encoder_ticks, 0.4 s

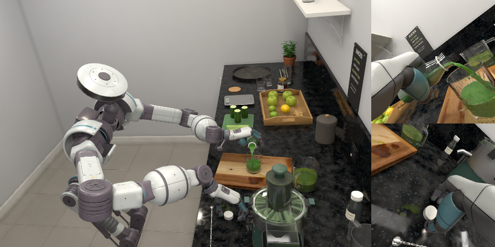R joints 138 64 -121 114 -124 56 -111, 739 -323 20, 0 0 -100, 100 -8 0, 64, tips 21 16 153, 30 100 155, 6 100 154. L joints 86 35 -62 110 -10 -78 70, 873 96 110, 68 12 -72, -72 -9 -69, 5, tips 21 -41 152, 29 -72 153, 6 -62 153. Torso joints 409. Camera 835 -1413 1091, -19 86 -48, 98 16 -11
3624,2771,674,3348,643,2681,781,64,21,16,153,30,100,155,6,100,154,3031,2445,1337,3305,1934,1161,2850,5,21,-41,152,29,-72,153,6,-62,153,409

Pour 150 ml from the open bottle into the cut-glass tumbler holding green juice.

3623,2772,674,3347,641,2681,780,64,21,15,153,30,100,155,6,100,154,3038,2443,1331,3305,1934,1154,2830,0,23,-53,149,30,-68,152,6,-61,153,409
